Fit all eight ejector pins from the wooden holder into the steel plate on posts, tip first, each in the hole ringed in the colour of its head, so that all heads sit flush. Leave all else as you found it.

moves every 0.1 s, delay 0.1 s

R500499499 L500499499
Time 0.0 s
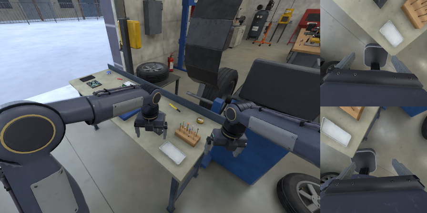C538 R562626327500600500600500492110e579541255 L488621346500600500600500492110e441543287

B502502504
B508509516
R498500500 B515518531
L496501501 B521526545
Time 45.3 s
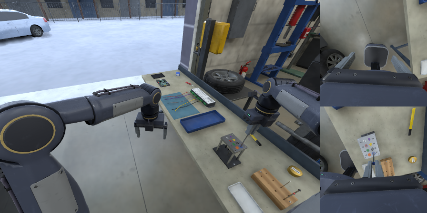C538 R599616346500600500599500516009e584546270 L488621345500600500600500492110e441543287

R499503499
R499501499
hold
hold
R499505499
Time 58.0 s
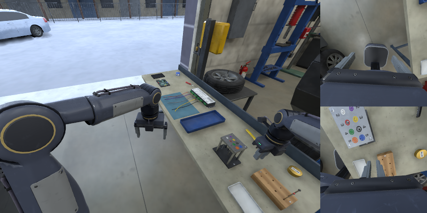C538 R612636323499600500599500516015e586544256 L488622346500600500600500492110e441543287

R528501455
R528503454
R526505457
R521513466
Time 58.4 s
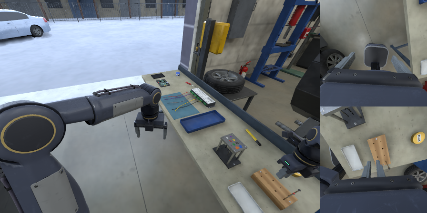C538 R624638304499600500599501515015e583542248 L488622346500600500600500492110e441543287

R513520479
R506519489
R501514496
R499507499
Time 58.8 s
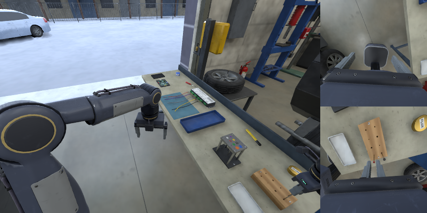C538 R630645296499600500599501515015e585543250 L488622346500600500600500492110e441543287

hold
hold
R499499499500500499485
hold
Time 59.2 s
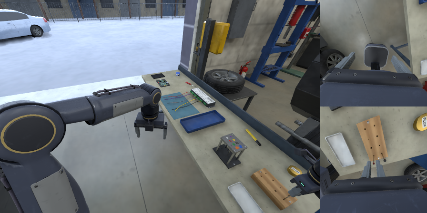C538 R630647296500600500599500515015e585543250 L488622346500600500600500492110e441543287

R499499500500500500500
hold
R499499499
hold
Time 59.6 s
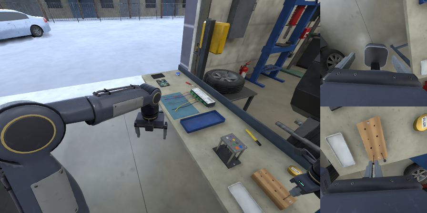C538 R630646296500600500599500515005e585543250 L488622346500600500600500492110e441543287

hold
hold
R499489499
R499477500
R498462501
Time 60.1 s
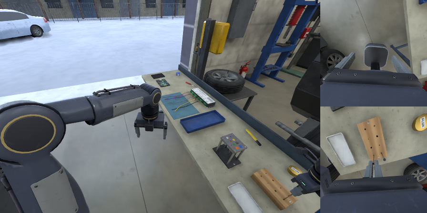C538 R629642296500600500599500515005e583542248 L488622346500600500600500492110e441543287

R496453504
R488454516
R479462529
R473473538
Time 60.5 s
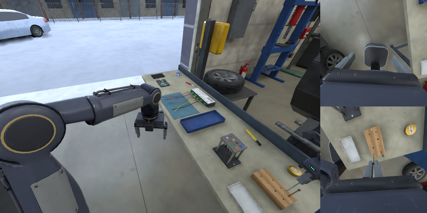C538 R625623304500600500599500515005e580541244 L488622346500600500600500492110e441543287

R471481542
R469483543
R469483543
R469484544
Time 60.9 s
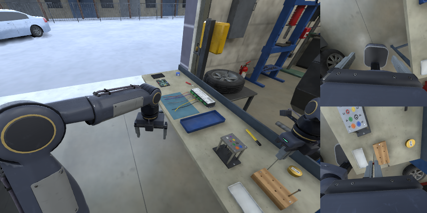C538 R612615322500600500599500515005e583542251 L488622346500600500600500492110e441543287

R469486545
R468492545
R469499543
R471503540
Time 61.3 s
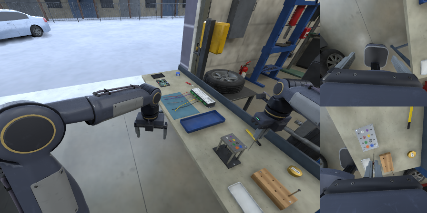C538 R599612342500600499599500515005e585545265 L488622346500600500600500492110e441543287

R476505533
R484504523
R490503514
R494501506
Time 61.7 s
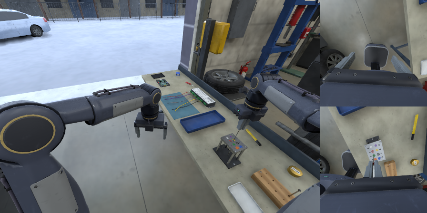C538 R591614353500600500599500515005e584548275 L488622345500600500600500492110e441542286

hold
hold
hold
R500499499
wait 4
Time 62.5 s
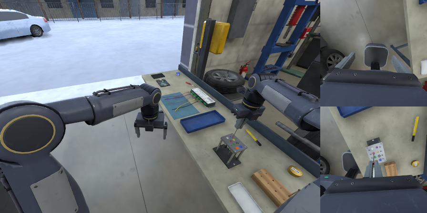C538 R590614354500600500599500515005e584548276 L488622345500600500600500492110e441542287

R499502499
R499505499
R499507499
R499507499
R499505499
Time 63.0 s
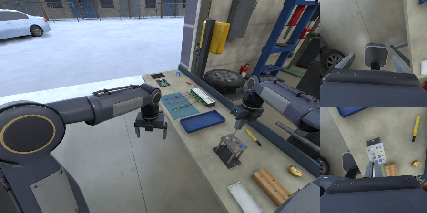C538 R590617354500600500599500515005e585549276 L488622345500600500600500492110e441542287

hold
hold
hold
R500505499
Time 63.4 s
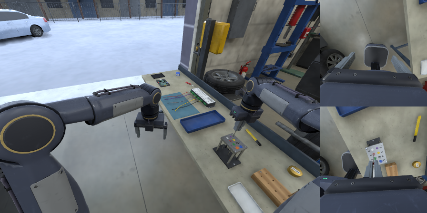C538 R590618354500600500599500515005e585549276 L488622345500600500600500492110e441542287

R500513499
R500524499
R500533499
R499536499
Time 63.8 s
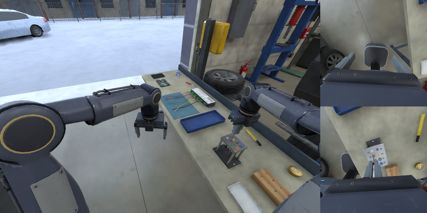C538 R591628354500600500599500515005e586550278 L488622345500600500600500492110e441542287

R499532499e507508508
R499524499
R500515499
R499505499
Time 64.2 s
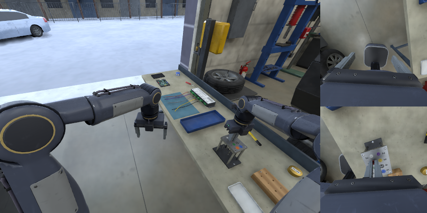C538 R590639354500600500599500515005e588552281 L488621345500600500600500492110e441542286

hold
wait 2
R499499499500500500510
hold
hold
